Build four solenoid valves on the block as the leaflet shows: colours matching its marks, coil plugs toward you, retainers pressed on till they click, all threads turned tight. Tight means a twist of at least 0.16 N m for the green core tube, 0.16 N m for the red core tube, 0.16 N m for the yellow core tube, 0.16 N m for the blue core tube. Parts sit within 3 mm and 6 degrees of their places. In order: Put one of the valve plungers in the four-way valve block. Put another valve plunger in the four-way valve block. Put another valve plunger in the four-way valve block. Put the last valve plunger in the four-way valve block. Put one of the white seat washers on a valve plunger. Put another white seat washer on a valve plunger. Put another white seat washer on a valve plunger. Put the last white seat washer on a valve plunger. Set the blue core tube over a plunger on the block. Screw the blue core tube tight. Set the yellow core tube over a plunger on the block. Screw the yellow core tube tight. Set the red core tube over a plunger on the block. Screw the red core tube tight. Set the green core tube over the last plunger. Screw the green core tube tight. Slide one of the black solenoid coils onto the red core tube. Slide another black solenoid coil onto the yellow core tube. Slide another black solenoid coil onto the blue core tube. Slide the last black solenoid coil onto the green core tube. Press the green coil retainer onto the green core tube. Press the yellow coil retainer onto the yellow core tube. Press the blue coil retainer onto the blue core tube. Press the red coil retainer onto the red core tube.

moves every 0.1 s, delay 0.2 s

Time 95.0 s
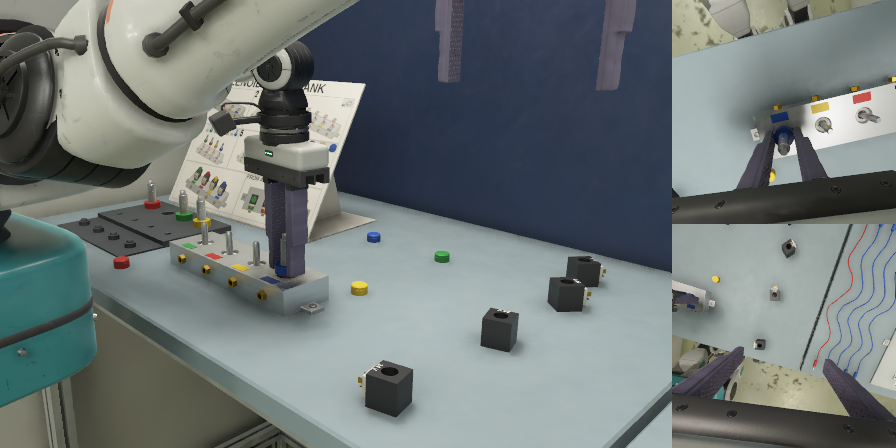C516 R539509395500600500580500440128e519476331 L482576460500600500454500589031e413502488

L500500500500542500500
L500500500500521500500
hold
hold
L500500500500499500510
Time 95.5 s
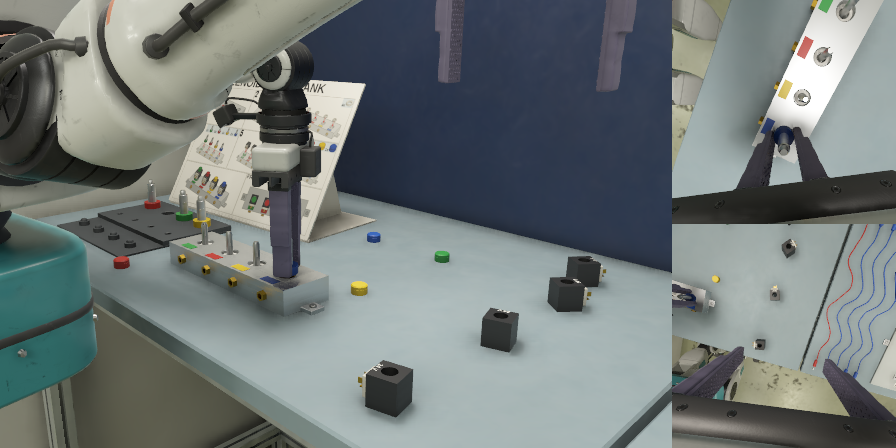C516 R539509395500600500580500440128e519476331 L482576460500600500522500598031e413503488

L500500500500500500508
hold
hold
hold
hold
L499500500500496500500
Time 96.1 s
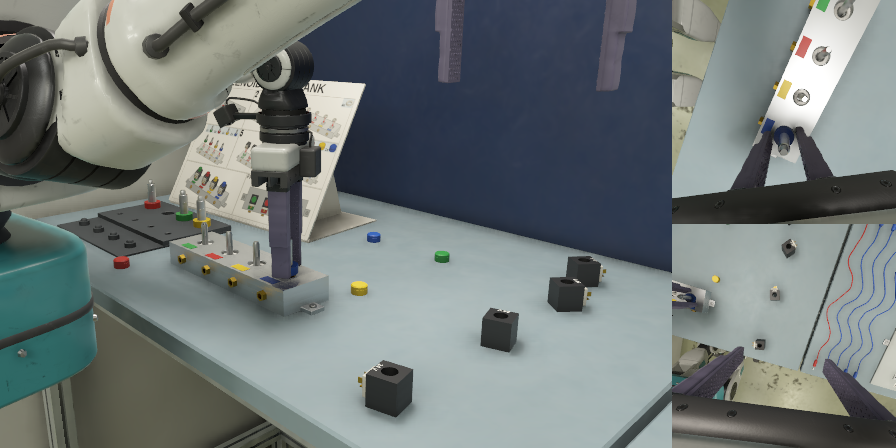C516 R539509395500600500580500440128e519476331 L482576460500600500522500598039e413503488

L499500500500477500500
L500500500500456500500e501497499
L500500500500447500500
L500500500500446500500e502495498
L501500500500446500500
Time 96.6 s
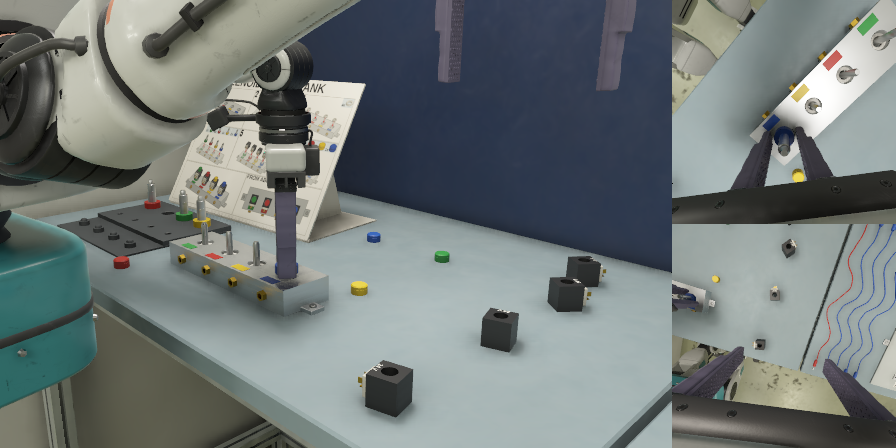C516 R539509395500600500580500440128e519476331 L482576460500600500468500595039e413503488

L501500500500445500500e501494498
L500500500500445500500
L500499500500446500500
L500500500500446500500e499494499
L500500500500445500500
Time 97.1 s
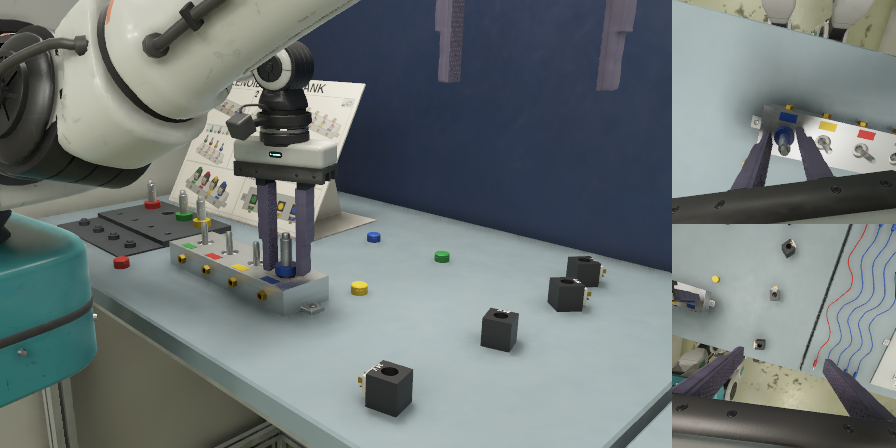C516 R539509395500600500580500440128e519476331 L482576460500600500402500522039e413500488

L500500500500445500500e500493498
L500500500500446500500
L500500500500446500500e500493498
L500500500500445500500
L499500500500445500500e501492497
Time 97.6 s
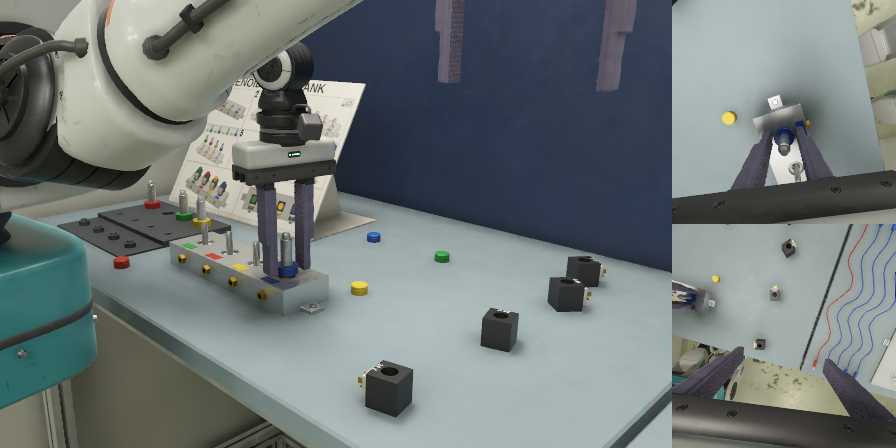C516 R539509395500600500580500440128e519476331 L482576460500600500431500428039e413497487

L500500500500446500500
L500500500500446500500
L500500500499445500500e500491497
L500500500499445500500
L500500500500446500500
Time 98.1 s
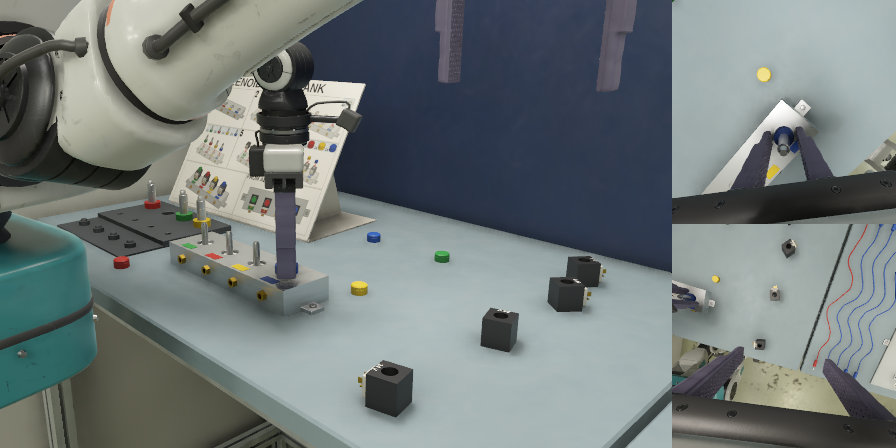C516 R539509395500600500580500440128e519476331 L482576460500600500527500404039e413493485

L500500500500446500500e501490495
L500500500500446500500
L500499500500445500500
L500500500500445500500e501490494
L500500500500446500500
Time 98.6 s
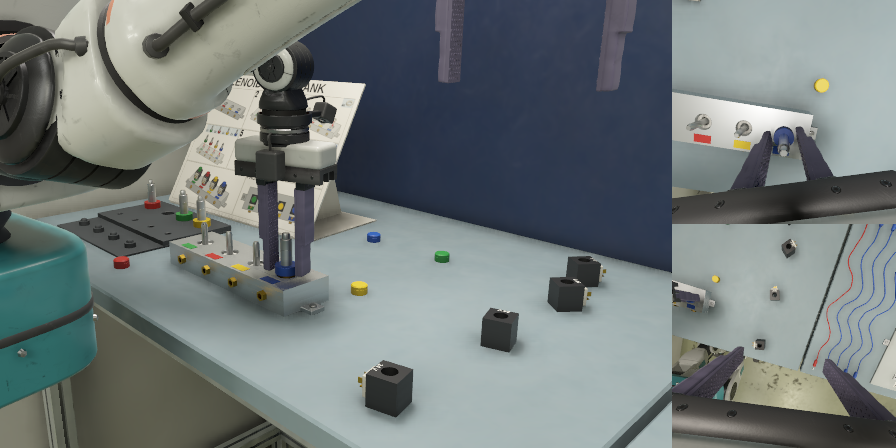C516 R539509395500600500580500440128e519476331 L482576460500600500596500473039e414488483

L500499500500450500500
L500500500500468499500
hold
L500500500500499500500
L500499500500500500461
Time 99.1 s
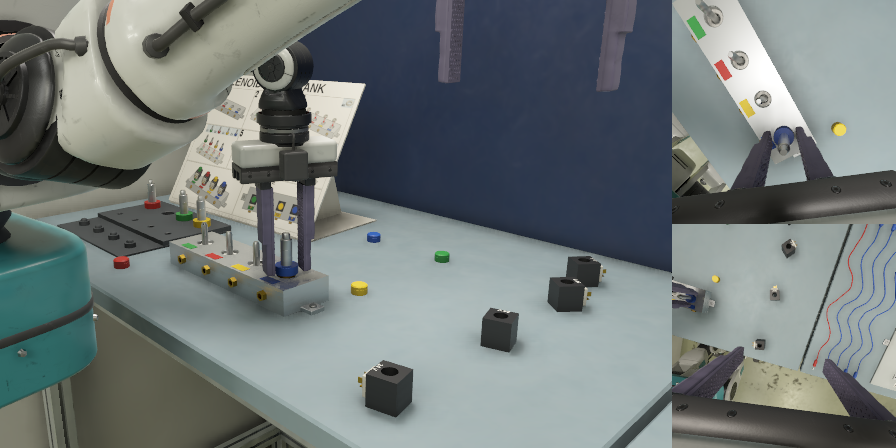C516 R539509395500600500580500440128e519476331 L482576460500600500591499541039e414484481

hold
hold
hold
hold
hold
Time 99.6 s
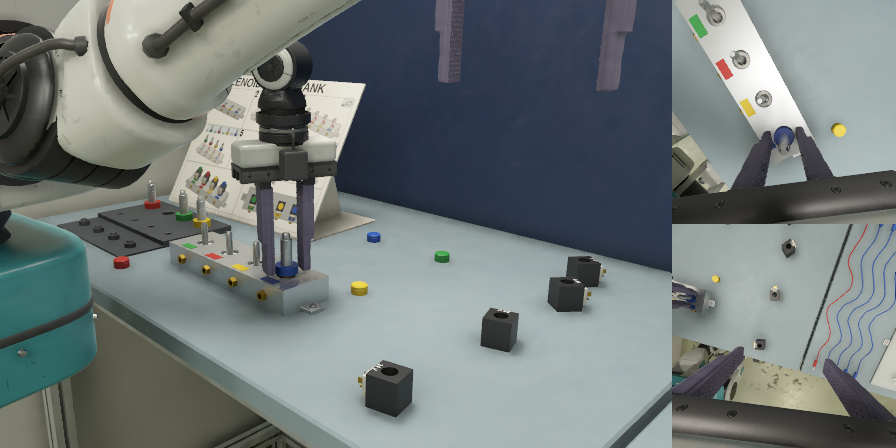C516 R539509395500600500580500440128e519476331 L482576460500600500591500541031e414484481

L500500500500504500500
L500501500500523500500e501503501
L500501500500543500500
L500501500500553500500
L500501500500555501500e500511505
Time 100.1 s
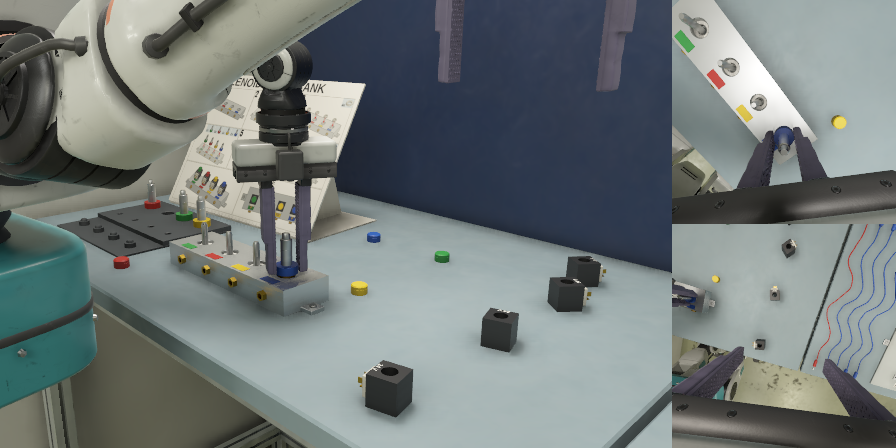C516 R539509395500600500580500440128e519476331 L482576460501600500600499509030e414486482

L500501500500555501500
L500501500500554500500e500508504
L500501500500554500500
L500501500500555500500
L500501500500555500500e500508503
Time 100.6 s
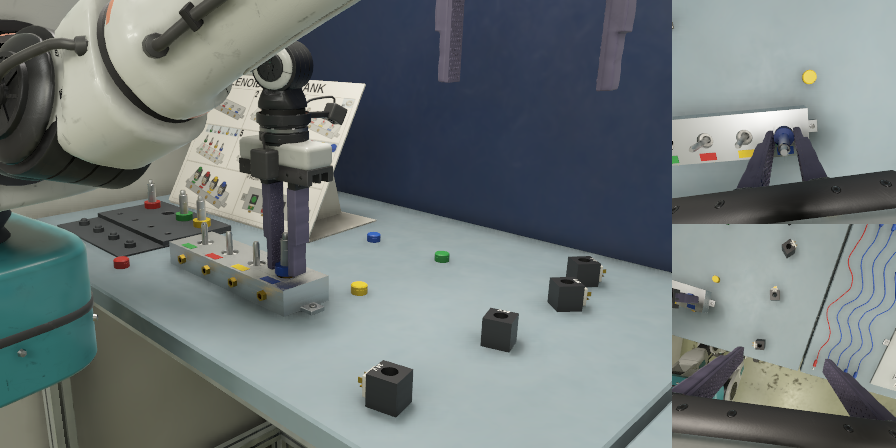C516 R539509395500600500580500440128e519476331 L482576460500600500559500419030e413491485

L500501500500554500500
L500501500500554500500
L500501500500555500500e500507502
L500501500500555500500
L500501500500554500500
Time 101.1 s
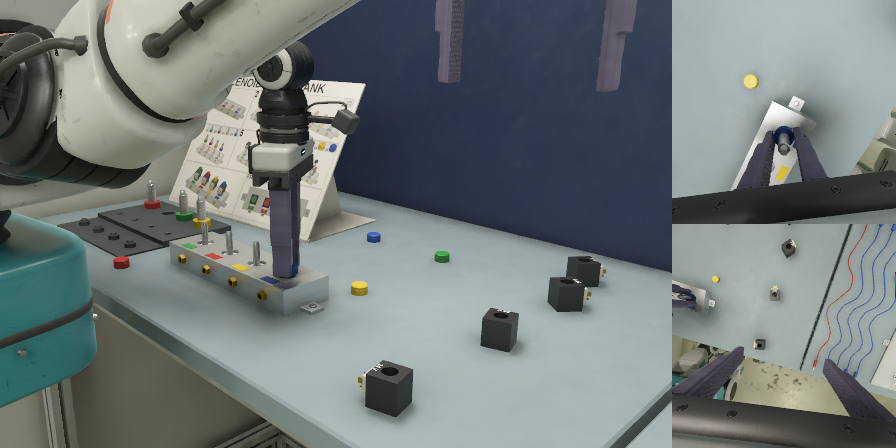C516 R539509395500600500580500440128e519476331 L482576460500600500461500408030e413496486

L500501500500554500500e500504501
L500501500500555500500
L500501500500555500500
L500501500500554500500e499506502
L500501500500554500500
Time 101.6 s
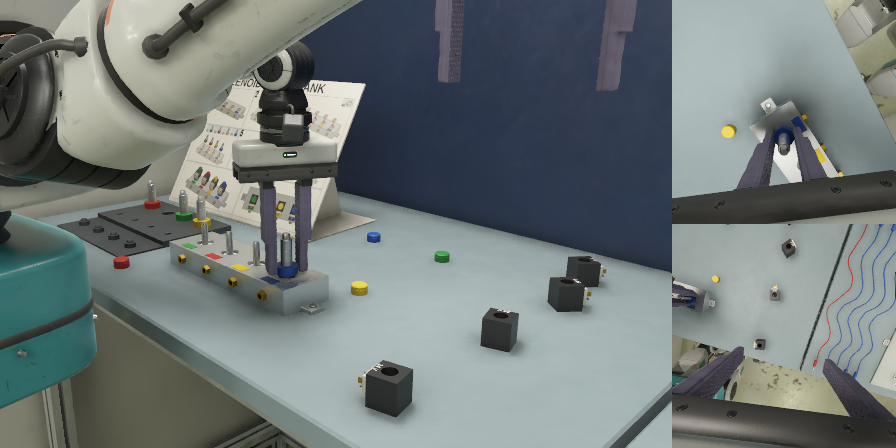C516 R539509395500600500580500440128e519476331 L482576460500600500401500486030e413499487

L500501500500555500500
L500501500500555500500e500504501
L500501500500555500500
L500501500500554500500
L500501500500554500500e501503500
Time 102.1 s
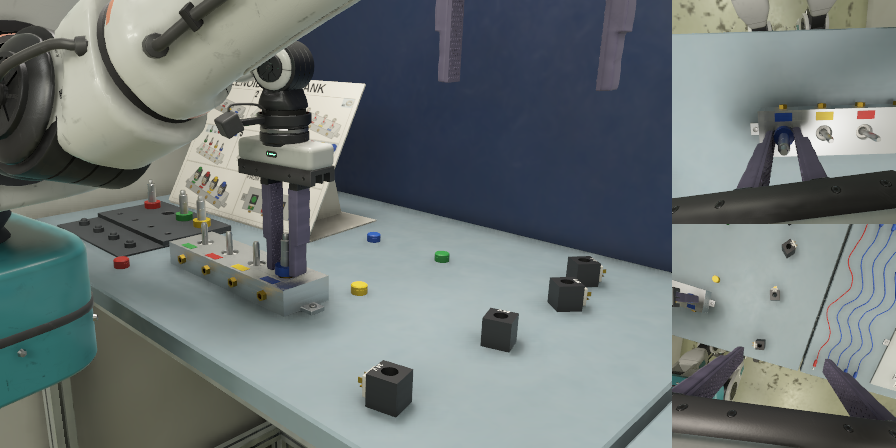C516 R539509395500600500580500440128e519476331 L482576460500600500437500577030e413502488

L500501500500555500500
L500501500500551500500
L500501500500532500500
hold
hold
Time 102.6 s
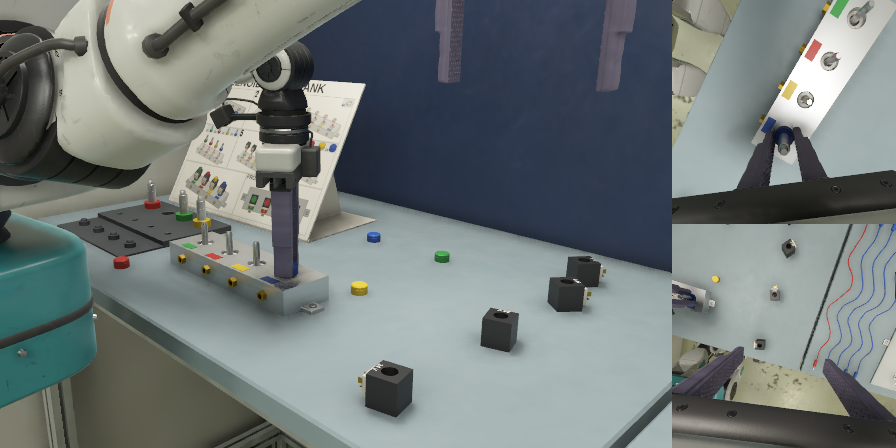C516 R539509395500600500580500440128e519476331 L482576460500600500520500598030e413504488

L500501500500500500500
hold
L500501500500500500510
L500501500500499500509
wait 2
L500500500500496500500
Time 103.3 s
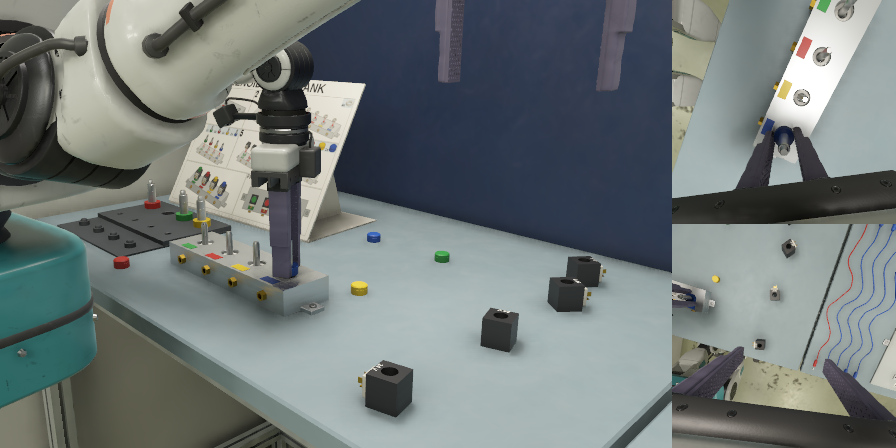C516 R539509395500600500580500440128e519476331 L482576460500600500521500598040e413504488

L500499500500478500500e500494499
L500499500500457500500
L500500500500447500500
L500500500500446500500e500495499
L500500500500446500500
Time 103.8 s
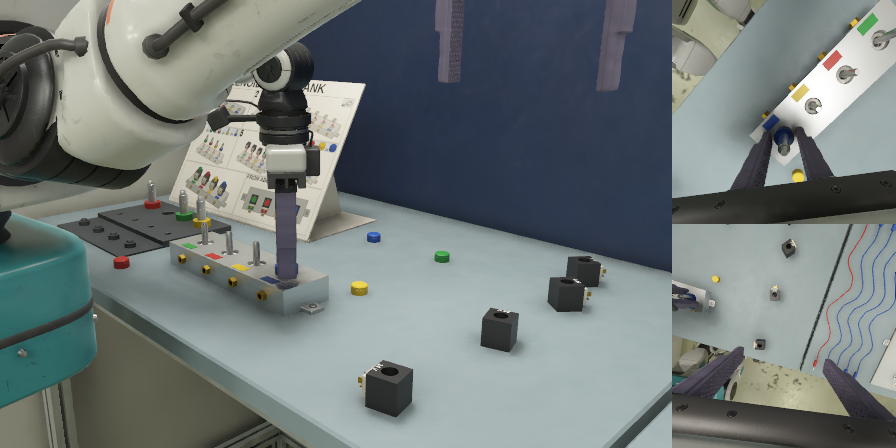C516 R539509395500600500580500440128e519476331 L482576460500600500468500595039e413503488

L500499500500445500500
L500500500500445500500e500495499
L500500500500446500500
L500500500500446500500
L500500500500445500500e501494498
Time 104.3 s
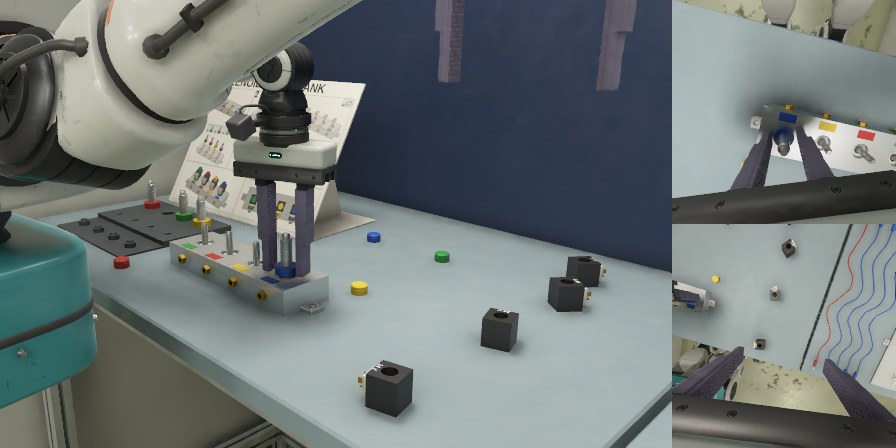C516 R539509395500600500580500440128e519476331 L482576460500600500402500522039e413500488

L500500500500445500500
L500500500500446500500e501494498
L500500500500446500500
L500500500500446500500e501492497
L500500499500446500500
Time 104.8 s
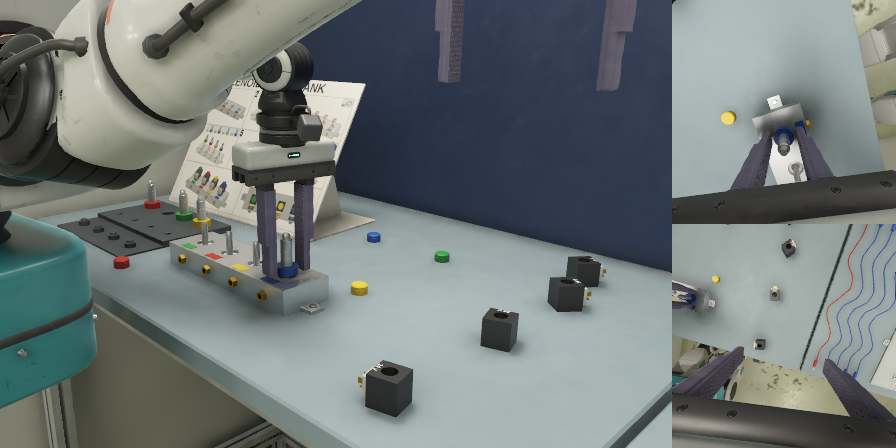C516 R539509395500600500580500440128e519476331 L482576460500600500431500428039e413497487

L500500499500446500500
L500500500500445500500e501493497
L500500500500445500500
L500499500500446500500e501491496
L500500500499446500500
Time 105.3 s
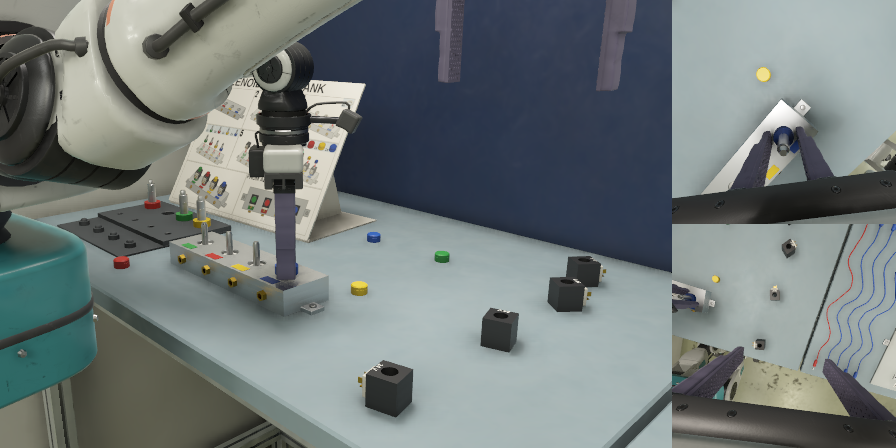C516 R539509395500600500580500440128e519476331 L482576460500600501526500404039e413493485

L500500501500446500500e500490496
L500500500500445500500
L500500500500445500500
L500500500500446500500e500490495
L500500500500446499500
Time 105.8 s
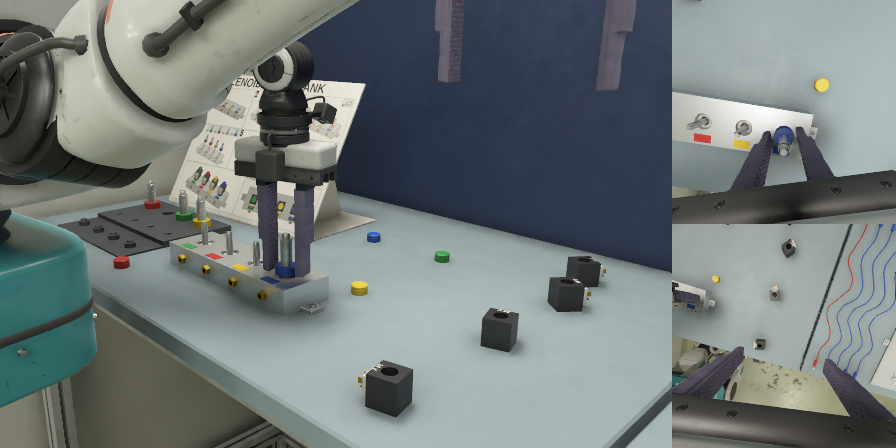C516 R539509395500600500580500440128e519476331 L482576460500600500596500473039e414489483

L500500500500449499500e500489494
L500500500500468500500
hold
hold
L499500500500500500461
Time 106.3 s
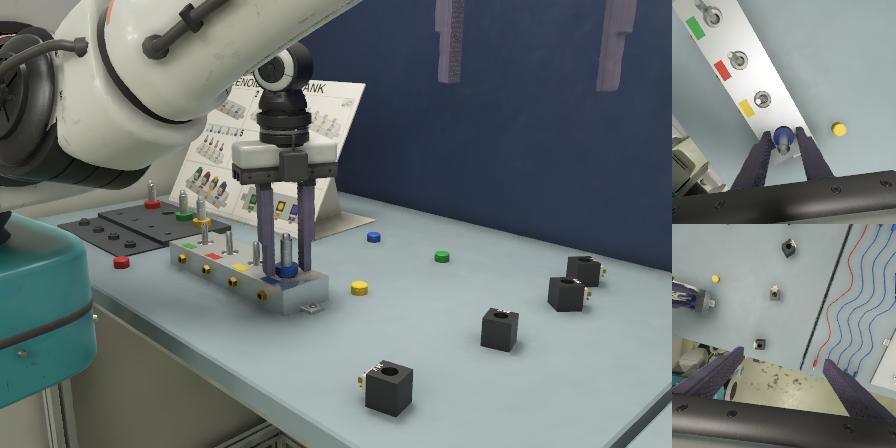C516 R539509395500600500580500440128e519476331 L482576460500600500591500540039e414485481

hold
L500500500
hold
hold
hold
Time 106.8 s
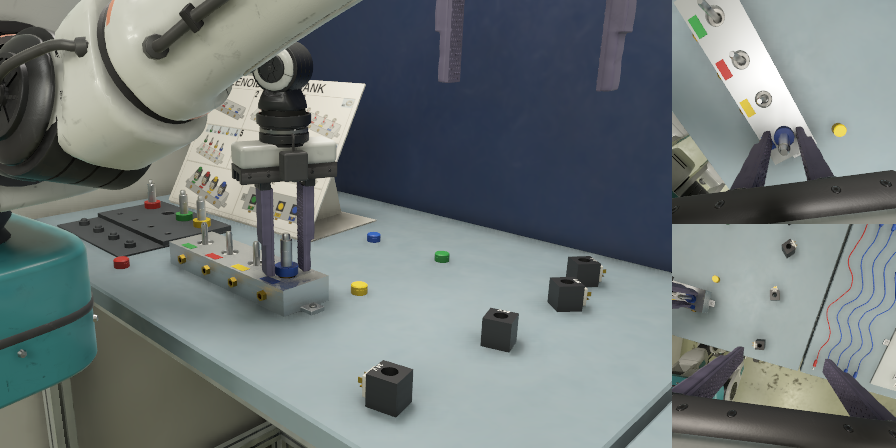C516 R539509395500600500580500440128e519476331 L482576460500600500591500541031e414484481

L500500500500504500500
L500500500500523500500
L500500500500544500500e499508506
L500500500500553500500
L500500500500554500500e499510506
